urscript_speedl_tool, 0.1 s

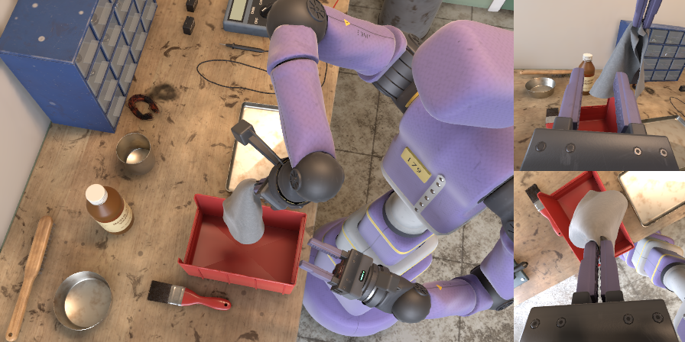R 4 750 285, -37 89 27, 56 -1 83, 3. L 80 801 188, -90 -21 39, 40 0 92, 28. Camera 1110, -1 92 39, 100 1 0

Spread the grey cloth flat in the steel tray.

speedl(in_tool([0.132, -0.033, -0.020, -0.27, 0.30, 0.56]), a=5) # right
rq_move(234) # right
speedl(in_tool([-0.064, 0.065, 0.112, 0.12, 0.09, 0.03]), a=5) # left
rq_move(150) # left
